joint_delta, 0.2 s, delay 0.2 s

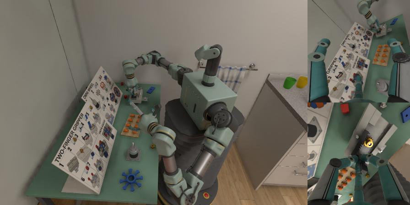R joints 80 79 -74 118 -129 126 15, 353 -419 919, -11 0 -99, -94 34 10, 10, tips 0 -10 146, 12 7 146, -14 7 146. L joints 47 28 -14 132 -117 88 -124, 416 33 1121, 23 -95 -23, -97 -20 -14, 142, tips 0 82 147, 71 -41 147, -71 -41 147. Torso joints 310. Base. Camera 546 669 1711, -24 -74 -62, -96 29 3

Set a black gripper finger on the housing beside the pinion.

R479516508536494454544490t500504498i487497494m512496494 B500500500
